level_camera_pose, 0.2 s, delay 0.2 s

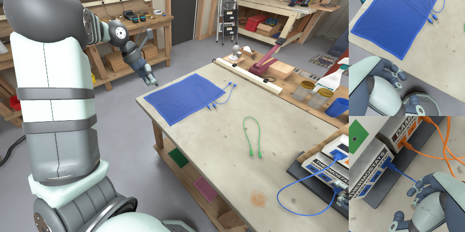R 535 525 136, -12 58 80, 50 73 -46, 20, tips 14 17 91, 14 62 92, 6 37 62, -8 34 55. L -63 332 441, 57 57 -59, 1 -72 -69, 19, tips 14 -17 90, 14 -62 91, 5 -36 63, -8 -34 56. Base. Head 32 49. Camera 684, 0 75 66, 100 0 0
R634631284488558580550573454020t500500500i500500500m500500500r500500500 L484583360557557441501428431019t500500500i500500500m500500500r500500500 B500500500 E500500

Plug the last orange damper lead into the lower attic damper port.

R637632278498572569570550449020r500500499 E499500
